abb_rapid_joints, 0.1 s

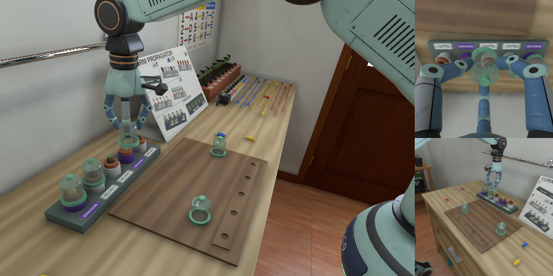R joints 1 47 61 0 67 -63, 630 -9 174, -2 0 -100, 46 89 -1, 38, tips 0 -26 146, 24 14 146, -24 15 146. Torso joints 292. Base. Camera 279 454 481, 26 -83 -49, -93 -35 11
MoveAbsJ [0.7,46.7,60.6,-0.1,66.8,-63.3], vmax, fine, tool0;
g_MoveTo 38.4;
Set_thumb [0.0,-25.7,146.2];
Set_index [24.1,13.7,146.2];
Set_middle [-24.1,14.6,145.7];
Set_torso [292.2];
Set_base [0.0,0.0,0.0];

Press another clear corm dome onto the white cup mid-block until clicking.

MoveAbsJ [-0.3,55.3,45.2,-0.1,73.1,-62.3], vmax, fine, tool0;
g_MoveTo 23.5;
Set_thumb [0.0,-10.2,140.0];
Set_index [3.1,1.6,136.2];
Set_middle [-5.3,3.8,136.6];
